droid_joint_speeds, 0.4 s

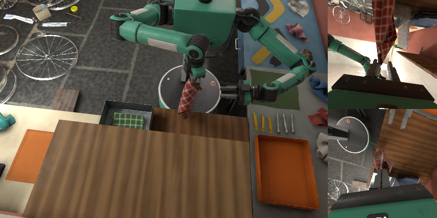R joints 119 19 -90 87 -63 100 -47, 553 -27 431, 0 0 -100, 89 46 0, 2. L joints 62 55 -52 109 142 -48 121, 556 122 359, 3 -99 -11, 100 3 1, 31. Torso joints 578. Base. Camera 1161 -70 1277, -46 -7 -88, -13 99 -1

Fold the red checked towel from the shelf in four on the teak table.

[-0.09, 0.01, 0.08, 0.03, -0.07, 0.04, -0.57, 1.00, 0.02, -0.04, -0.01, 0.01, -0.02, 0.04, 0.03, 0.72, 0.000, 0.000, 0.000, 0.000]
